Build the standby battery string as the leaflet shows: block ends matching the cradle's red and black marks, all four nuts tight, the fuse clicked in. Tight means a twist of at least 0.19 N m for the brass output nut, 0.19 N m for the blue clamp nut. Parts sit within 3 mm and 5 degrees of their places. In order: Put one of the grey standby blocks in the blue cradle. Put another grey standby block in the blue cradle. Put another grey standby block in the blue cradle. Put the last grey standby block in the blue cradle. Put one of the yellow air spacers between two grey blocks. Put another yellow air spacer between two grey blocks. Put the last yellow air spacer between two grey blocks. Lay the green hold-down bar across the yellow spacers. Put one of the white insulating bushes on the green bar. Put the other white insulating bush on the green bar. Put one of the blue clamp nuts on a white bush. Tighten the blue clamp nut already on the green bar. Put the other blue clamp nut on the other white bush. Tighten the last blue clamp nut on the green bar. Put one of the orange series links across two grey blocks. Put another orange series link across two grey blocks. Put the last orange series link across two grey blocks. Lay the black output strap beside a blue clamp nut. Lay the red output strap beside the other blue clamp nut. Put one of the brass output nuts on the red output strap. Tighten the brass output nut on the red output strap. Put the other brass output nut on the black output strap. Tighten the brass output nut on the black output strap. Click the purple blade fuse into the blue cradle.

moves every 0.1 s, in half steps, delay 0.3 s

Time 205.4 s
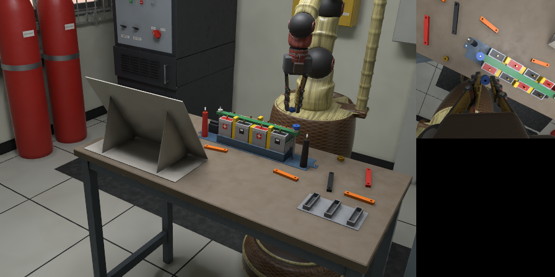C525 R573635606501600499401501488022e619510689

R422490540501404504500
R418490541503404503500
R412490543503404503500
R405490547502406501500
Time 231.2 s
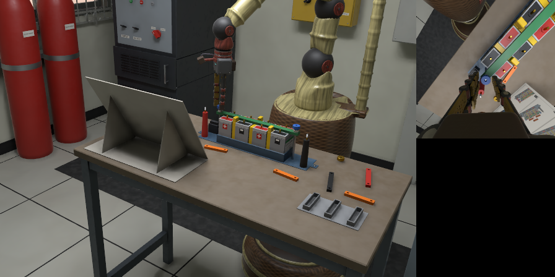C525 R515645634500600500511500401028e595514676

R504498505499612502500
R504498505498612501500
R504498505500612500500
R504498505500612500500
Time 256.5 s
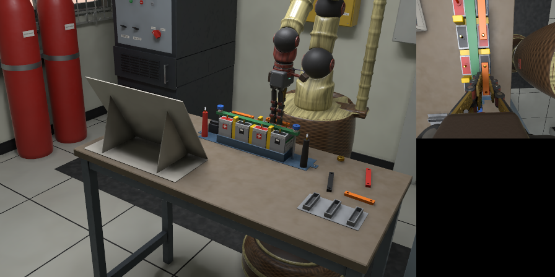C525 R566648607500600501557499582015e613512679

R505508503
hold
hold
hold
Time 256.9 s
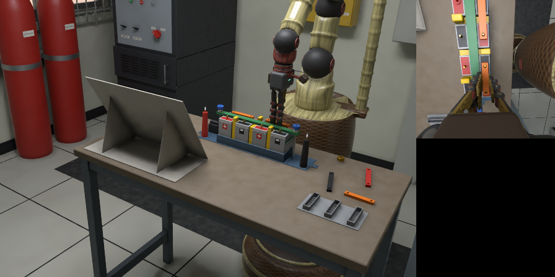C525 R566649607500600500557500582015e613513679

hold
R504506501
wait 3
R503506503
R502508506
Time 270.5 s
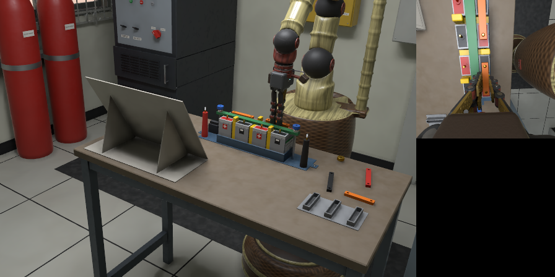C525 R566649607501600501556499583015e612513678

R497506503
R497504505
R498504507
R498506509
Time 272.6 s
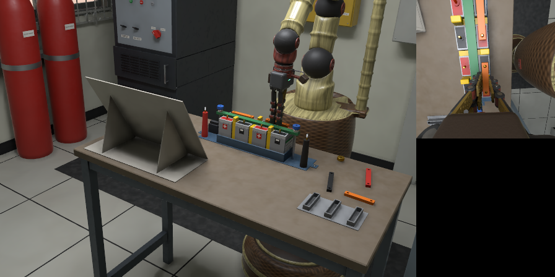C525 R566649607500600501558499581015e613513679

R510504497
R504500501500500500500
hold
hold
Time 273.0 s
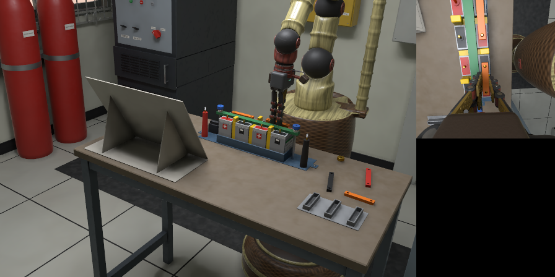C525 R566649607500600501558499581015e613513679

hold
hold
R504500501500500500510
R504500501500500500509
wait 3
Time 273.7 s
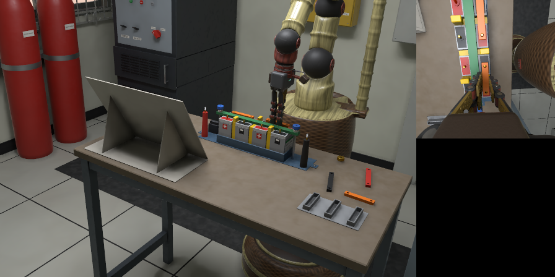C525 R566649607499600502558499581015e613512679

hold
hold
hold
R504488501
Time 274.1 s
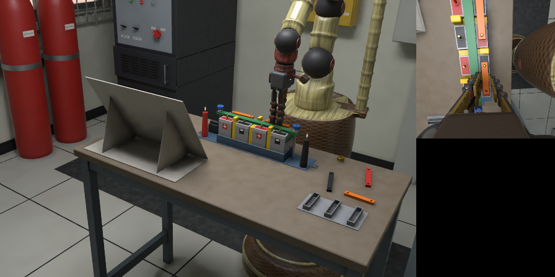C525 R566649607499600501558499581023e613512679

R506470498498500501512
R513442486
R525426470498500499500
R544436440
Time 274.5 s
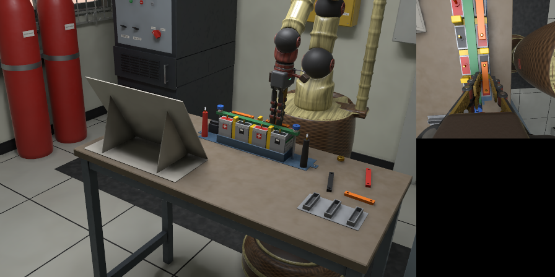C525 R566646606499600501558500581024e614512681

R560458415500502500500
R568488401
R572512398
R572530400499502498500
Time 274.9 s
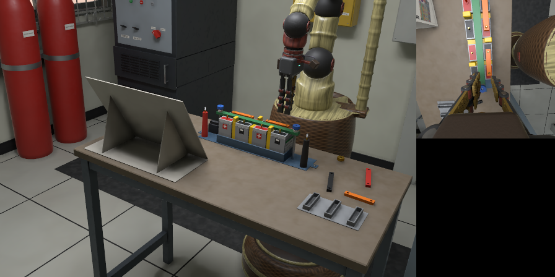C525 R575633594499600500558501581035e616511682

R572538400
R573544402
R571546404498502499500
R571548404
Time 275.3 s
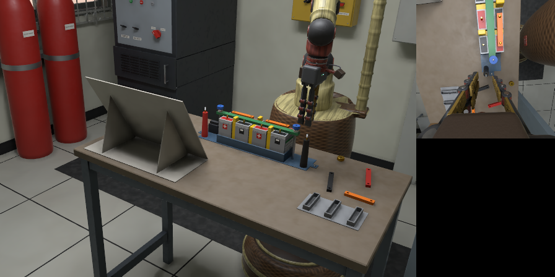C525 R589637572499600501559500580036e613513664

R571548402
R571548402497502497500
R569550404
R565560412
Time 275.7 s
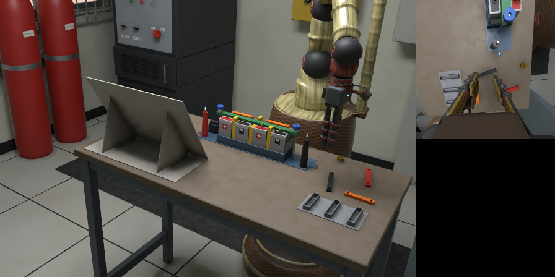C525 R604647551499600501560499580036e615520643

R558568422
R541572445
R523570471
R508554492
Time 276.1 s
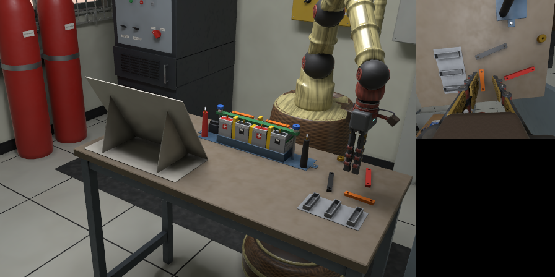C525 R617659531500600502561499579036e619532623

R502534499
R501516502
R501506504498500501500
hold
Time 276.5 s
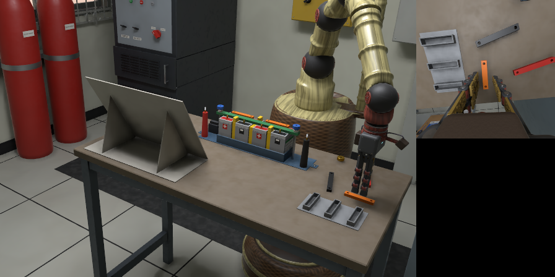C525 R620671527500600501561499579036e620538616

hold
hold
hold
hold
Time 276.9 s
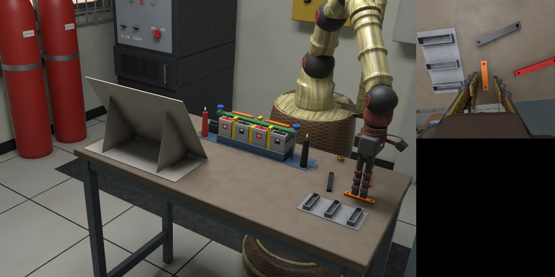C525 R620672527500600500561500579036e620538616

R499502502
hold
R499500502
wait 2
R499508502500498500500
R497516503500496500464
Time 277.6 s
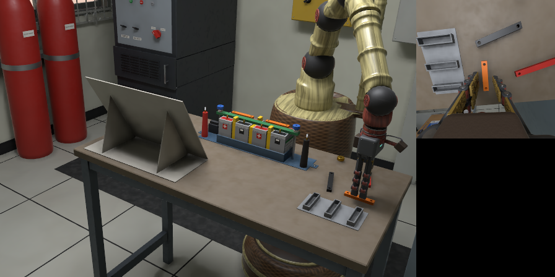C525 R620672527500600500561500579036e620538616

R497520503
R499516502
R501510504
hold
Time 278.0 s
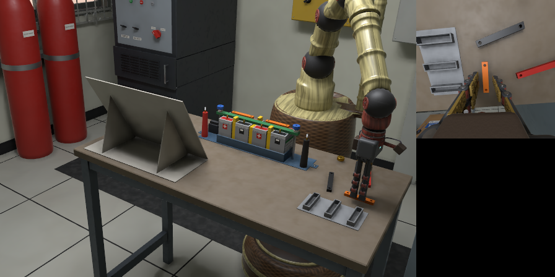C525 R619675527500600500559500580036e620540615

hold
hold
hold
hold
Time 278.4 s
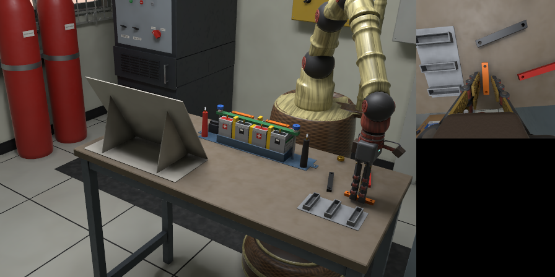C525 R619676527500600500559500580021e620540614

hold
hold
hold
R499486502
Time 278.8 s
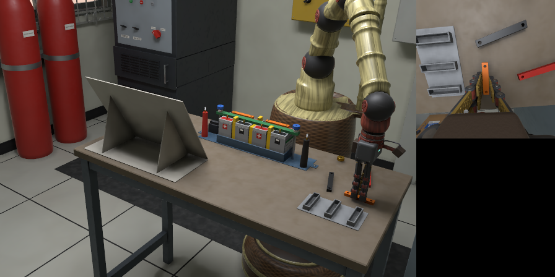C525 R619676527500600500559500580015e620540614

R497468505
R494440510
R486418518
R470404533
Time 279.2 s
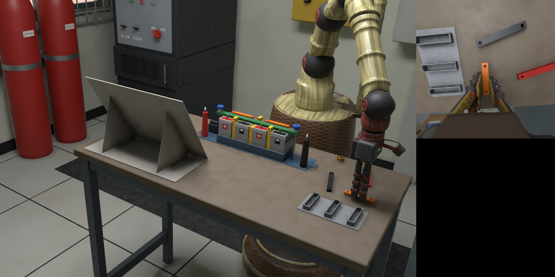C525 R619673527500600500559500580015e620539616

R454404552
R440416568
R430432577
R422450585502498501500
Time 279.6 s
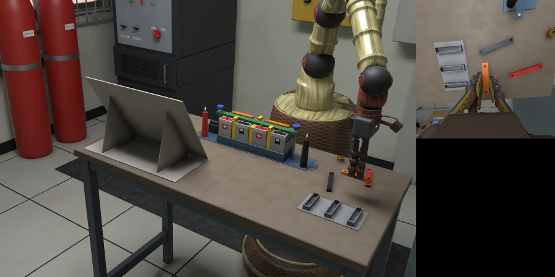C525 R613654534500600499559500580015e617528629

R418462588
R417472591
R415480591502498501500
R416484593
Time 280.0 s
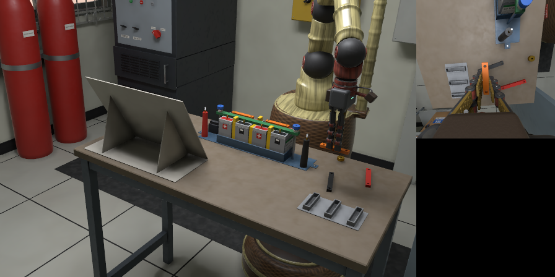C525 R596642551501600499559501581015e612519647

R416486593
R415486591502498501500
R415488591
R415488591
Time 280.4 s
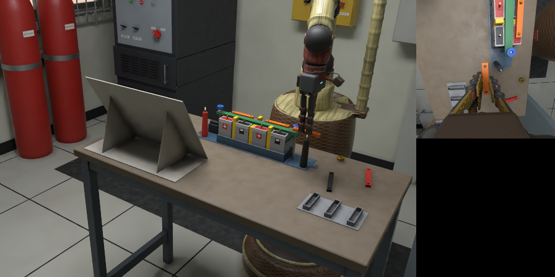C525 R578638570501600499558501582015e610514662

R416488593
R417490591503498503500
R420498588
R434516572
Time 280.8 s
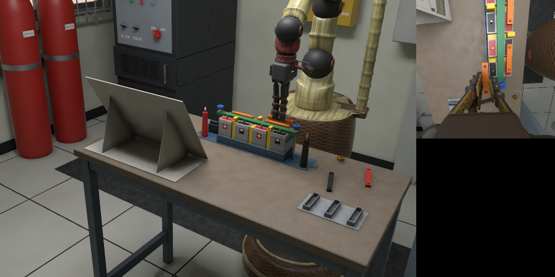C525 R559635590501600498557501582015e609512673

R452534552
R473540530
R492538515
R502528506
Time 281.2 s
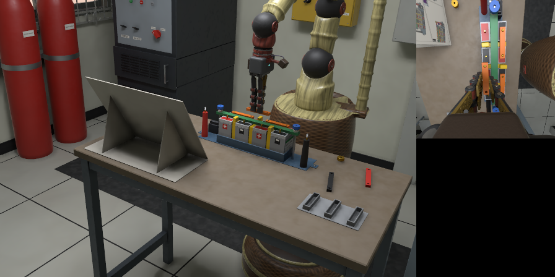C525 R545638605501600499557500582015e607512676

R504518501
R504512501
R502508501
hold
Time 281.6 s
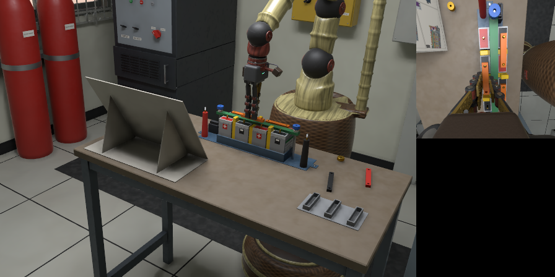C525 R543644607500600500557500582015e605513673

R502500501
hold
hold
hold
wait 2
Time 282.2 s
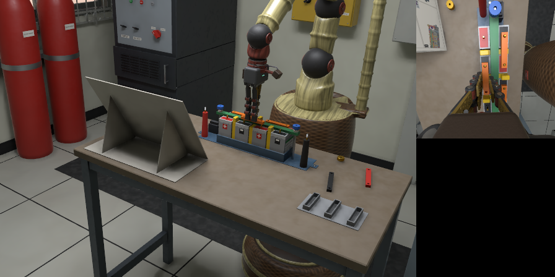C525 R543645607500600500557500582015e605513673

R504500501
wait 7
R505504503502500499500
R505508503
R502508501
R502506501
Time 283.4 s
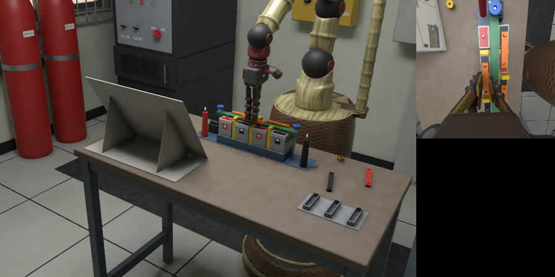C525 R543646607500600500557500582015e604514672

R505508503
R504508501
R502506501
R502506501
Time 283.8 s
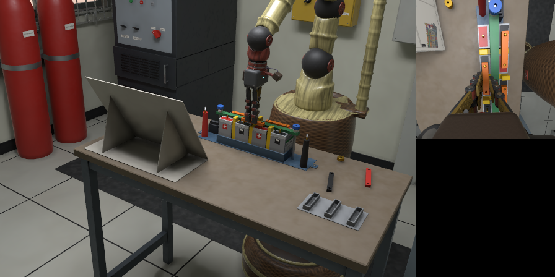C525 R543648607500600501557499582015e604514672

R503506503
R503508503
R503508503500500500500
hold
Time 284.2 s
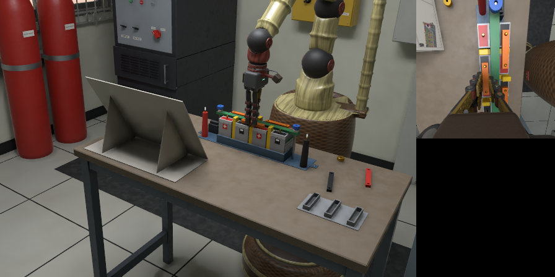C525 R543649606500600501557499582015e603514671

hold
R503506503
hold
hold
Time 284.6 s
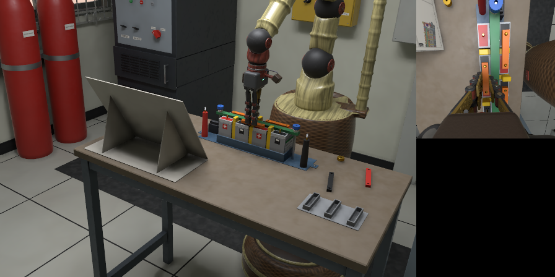C525 R543649606501600501557499582015e602514671

hold
R502500501500500500510
R503502503500500500509
hold
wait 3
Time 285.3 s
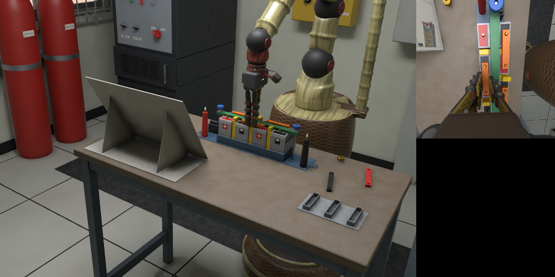C525 R543649606501600501557499582015e602514671

hold
hold
hold
hold
R504490501
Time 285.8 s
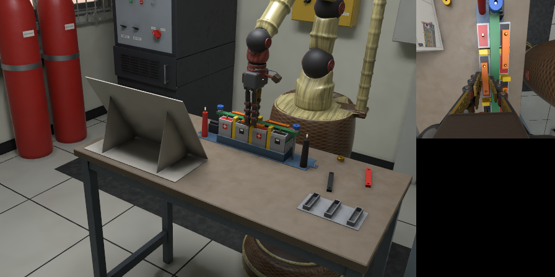C525 R543649607501600501557499582023e602514671

R508474498500498500512
R523452485499490502500
R544442470499478502500
R567450451498454501500
R584466436500432500500
